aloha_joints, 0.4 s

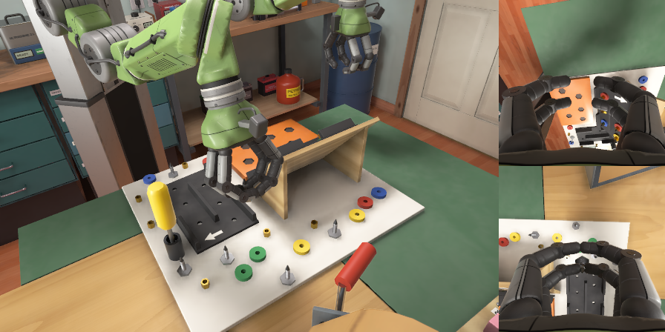R joints 25 -26 80 59 138 115 -116, 487 -409 176, 25 -19 -95, -61 -79 0, 0, tips 18 -8 130, 18 4 130, -18 10 131, -18 -9 131. L joints -14 20 44 51 115 154 -100, 585 69 204, 1 0 -100, 65 -76 0, 30, tips 18 23 131, 18 -23 131, -18 -23 131, -18 23 131. Torso joints 811. Base. Camera 636 -791 529, -29 76 -59, 95 31 -7
[-0.250, 0.356, 0.764, 0.893, 2.004, 2.683, -1.749, 0.24, 0.018, 0.023, 0.131, 0.018, -0.023, 0.131, -0.018, -0.023, 0.131, -0.018, 0.023, 0.131, 0.441, -0.462, 1.390, 1.029, 2.408, 2.006, -2.032, 0.00, 0.018, -0.008, 0.130, 0.018, 0.004, 0.130, -0.018, 0.010, 0.131, -0.018, -0.009, 0.131, 0.811, 0.000, 0.000, 0.000]

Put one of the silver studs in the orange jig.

[-0.250, 0.355, 0.765, 0.894, 2.004, 2.683, -1.749, 0.24, 0.018, 0.023, 0.131, 0.018, -0.023, 0.131, -0.018, -0.023, 0.131, -0.018, 0.023, 0.131, 0.180, -0.512, 1.469, 1.065, 2.221, 2.168, -1.843, 0.00, 0.018, -0.007, 0.129, 0.018, 0.002, 0.129, -0.018, 0.006, 0.129, -0.018, -0.005, 0.129, 0.811, 0.000, 0.000, 0.000]
